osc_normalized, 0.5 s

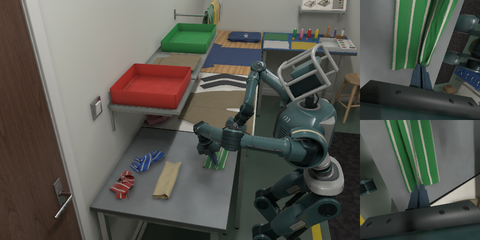R 402 -148 39, 45 8 -89, 89 -5 45, 2. L 437 79 39, -37 0 -93, -93 4 37, 2. Base. Camera 267 1436 1095, 22 -83 -51, -97 -24 -3

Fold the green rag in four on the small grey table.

[-0.007, 0.008, -0.100, -0.009, -0.016, -0.001, 0.99, 0.003, 0.005, -0.088, 0.002, 0.046, -0.006, 0.95, 0.000, 0.000, 0.000]
